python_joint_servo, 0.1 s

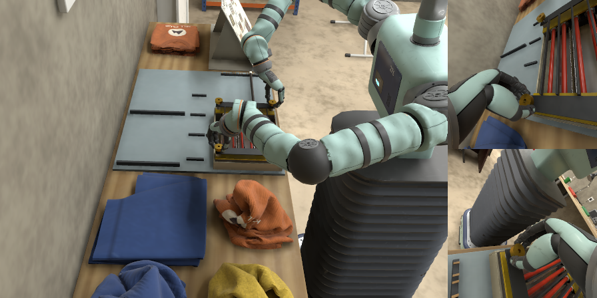R joints 91 75 -112 111 -64 65 55, 343 -241 84, 0 -1 -100, -68 73 0, 18, tips 11 23 104, 20 53 106, 6 53 105. L joints 80 38 -82 92 74 -51 47, 526 -2 83, -1 1 -100, -68 73 1, 17, tips 14 -25 104, 20 -54 105, 6 -55 105. Torso joints 258. Base. Camera 563 979 927, -4 -75 -66, -100 1 5
right.servo_j([1.590, 1.306, -1.947, 1.944, -1.116, 1.143, 0.958])
right.gripper.move(0.018)
right.move_thumb(0.011, 0.023, 0.104)
right.move_index(0.020, 0.053, 0.106)
right.move_middle(0.006, 0.053, 0.105)
left.servo_j([1.392, 0.671, -1.430, 1.603, 1.289, -0.892, 0.827])
left.gripper.move(0.017)
left.move_thumb(0.014, -0.025, 0.104)
left.move_index(0.020, -0.054, 0.105)
left.move_middle(0.006, -0.055, 0.105)
torso.move(0.258)
base.move(0.000, 0.000, 0.000)

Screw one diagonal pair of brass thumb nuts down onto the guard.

right.servo_j([1.557, 1.430, -1.964, 2.046, -1.020, 0.834, 1.321])
right.gripper.move(0.003)
right.move_thumb(0.015, 0.038, 0.100)
right.move_index(0.018, 0.044, 0.103)
right.move_middle(0.005, 0.046, 0.102)
left.servo_j([1.358, 0.650, -1.365, 1.434, 1.792, -0.844, -0.040])
left.gripper.move(0.003)
left.move_thumb(0.014, -0.040, 0.099)
left.move_index(0.019, -0.044, 0.102)
left.move_middle(0.005, -0.047, 0.102)
torso.move(0.260)
